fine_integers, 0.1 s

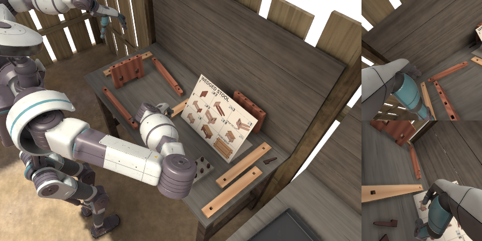R 559 -186 135, 30 -26 -92, 77 63 7, 28, tips 23 21 141, 25 84 135, 9 54 93. L 583 361 401, 0 1 -100, -100 0 0, 119, tips 21 14 152, 30 -130 154, 6 -130 154. Base. Camera 53 -946 1323, 37 48 -79, 79 -61 0
55896,-18634,13548,11950,24686,-1493,2809,2342,2074,14102,2540,8410,13540,879,5436,9300,58269,36089,40051,-22174,22177,95,11900,2136,1352,15193,2994,-12958,15360,581,-13010,15448,0,0,0

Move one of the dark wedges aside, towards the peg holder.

53598,-18532,10300,9819,24777,-1749,1810,2376,3047,13332,2550,8121,13524,881,5434,9288,58261,36069,40050,-22172,22176,101,11900,2135,1352,15193,2994,-12958,15361,581,-13009,15449,-18,4,-1
